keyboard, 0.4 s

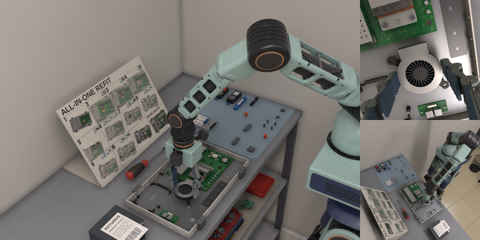R -16 1022 1015, 0 100 0, 83 0 -56, 71. Base. Camera 1077, -2 60 80, 100 3 0

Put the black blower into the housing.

> f3 x11
